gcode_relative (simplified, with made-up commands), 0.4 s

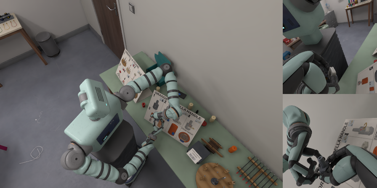R 262 278 251, -58 64 50, 73 68 -2, 21, tips 13 21 104, 19 54 105, 3 55 105. L 244 293 263, -24 27 -93, 72 70 2, 8, tips 14 -24 91, 15 -53 92, 6 -37 56. Base. Camera 494 -172 1382, -33 42 -84, 83 55 -5

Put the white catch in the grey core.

T1 G91 G1 X0.0 Y0.0 Z0.0 A0.0 B0.0 C0.0 S6.0
T1 M100 (thumb) 1.0 0.4 -0.7
T2 G91 G1 X1.3 Y-1.5 Z-1.9 A0.0 B0.0 C0.0 S4.7
